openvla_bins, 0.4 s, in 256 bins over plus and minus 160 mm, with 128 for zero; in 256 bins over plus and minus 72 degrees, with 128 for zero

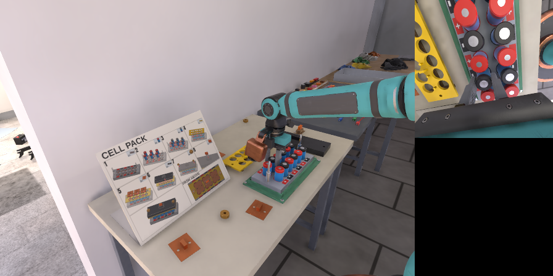R 253 88 942, 6 88 47, 73 28 -62, 31. Base. Camera 605, -5 -88 -46

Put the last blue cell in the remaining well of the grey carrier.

128 129 129 128 128 128 107 128 128 128
